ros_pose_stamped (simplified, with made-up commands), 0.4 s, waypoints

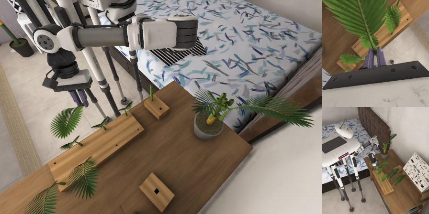R 329 -391 295, 22 -26 -94, -76 -65 1, 11. Base. Camera 719 -505 754, -25 46 -85, 86 50 2
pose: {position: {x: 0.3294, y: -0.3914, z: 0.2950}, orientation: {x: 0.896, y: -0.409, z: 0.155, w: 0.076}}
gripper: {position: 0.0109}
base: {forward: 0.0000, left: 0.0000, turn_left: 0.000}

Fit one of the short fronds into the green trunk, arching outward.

pose: {position: {x: 0.4198, y: -0.2751, z: 0.3455}, orientation: {x: 0.885, y: -0.448, z: 0.109, w: 0.058}}
gripper: {position: 0.0001}
base: {forward: 0.0001, left: -0.0002, turn_left: 0.000}
